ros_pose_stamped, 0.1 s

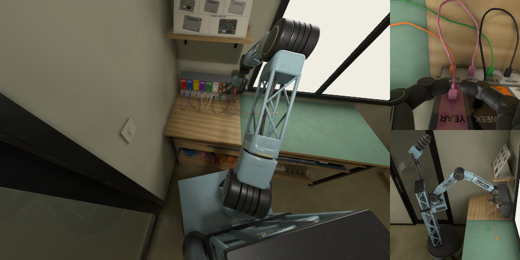R 798 -319 918, 13 -1 -99, 34 94 4, 14, tips 0 -20 158, 30 125 157, 0 18 160, -30 125 157. Base. Camera 12 188 1625, 56 -12 -82, -21 -98 0
pose: {position: {x: 0.7980, y: -0.3187, z: 0.9184}, orientation: {x: 0.174, y: 0.983, z: 0.007, w: 0.064}}
gripper: {position: 0.0142}
thumb: {thumb_x: 0.0000, thumb_y: -0.0199, thumb_z: 0.1575}
index: {index_x: 0.0303, index_y: 0.1252, index_z: 0.1566}
middle: {middle_x: 0.0000, middle_y: 0.0176, middle_z: 0.1603}
ring: {ring_x: -0.0303, ring_y: 0.1249, ring_z: 0.1567}
base: {forward: 0.0000, left: 0.0000, turn_left: 0.000}

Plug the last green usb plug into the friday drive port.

pose: {position: {x: 0.7584, y: -0.3040, z: 0.9398}, orientation: {x: 0.178, y: 0.982, z: 0.007, w: 0.063}}
gripper: {position: 0.0140}
thumb: {thumb_x: 0.0000, thumb_y: -0.0197, thumb_z: 0.1579}
index: {index_x: 0.0303, index_y: 0.1249, index_z: 0.1568}
middle: {middle_x: 0.0000, middle_y: 0.0174, middle_z: 0.1599}
ring: {ring_x: -0.0303, ring_y: 0.1242, ring_z: 0.1573}
